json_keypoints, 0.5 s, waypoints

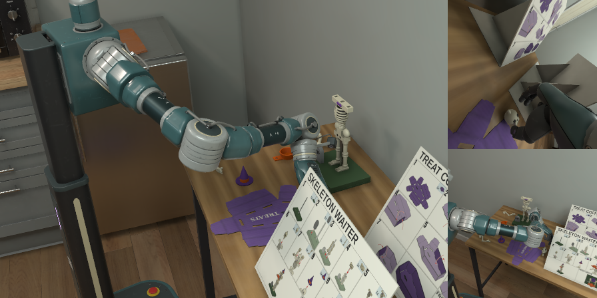R 380 -535 897, -39 0 -92, 1 -100 -1, 52, tips 15 13 125, 23 80 126, 6 80 125, -10 40 66, -22 39 60. Base. Camera -353 -1643 1903, 36 78 -51, 88 -47 -8
{"arm": {"points": [426.7, -536.0, 1007.1, 379.1, -499.5, 897.1, 380.0, -571.3, 896.4], "thumb": [14.9, 13.4, 124.6], "index": [23.2, 80.1, 125.5], "middle": [6.0, 80.2, 125.5], "ring": [-10.1, 40.2, 66.1], "little": [-21.5, 39.1, 59.6]}, "base": [0.0, 0.0, 0.000]}

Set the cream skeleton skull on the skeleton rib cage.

{"arm": {"points": [402.9, -543.6, 955.1, 355.6, -505.9, 845.4, 352.4, -577.9, 845.7], "thumb": [15.1, 12.9, 124.7], "index": [23.2, 79.9, 125.5], "middle": [6.0, 79.9, 125.6], "ring": [-10.2, 40.5, 65.7], "little": [-21.1, 38.8, 59.8]}, "base": [0.0, -0.1, 0.000]}
